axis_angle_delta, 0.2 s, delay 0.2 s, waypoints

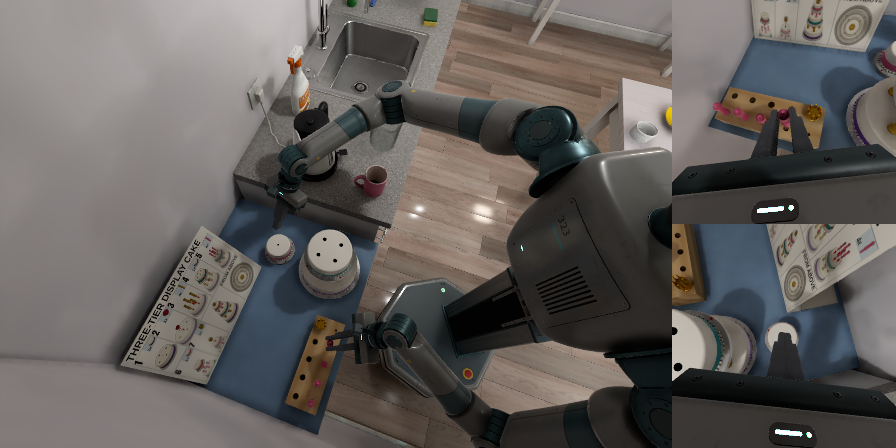R 670 -363 209, 33 29 -90, 66 -75 0, 0. L 548 23 152, 65 -6 -76, -9 -100 0, 18. Base. Camera 568 111 1196, -8 -41 -91, -99 15 2

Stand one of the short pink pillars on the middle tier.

right position: 0.0 0.0 0.0; rotation: 0.56 -0.49 -0.66 0.5; gripper: 0.0
left position: -0.5 -6.1 8.9; rotation: 0.01 0.01 -1.00 4.5; gripper: 1.0
base: 0.0 0.1 0.0
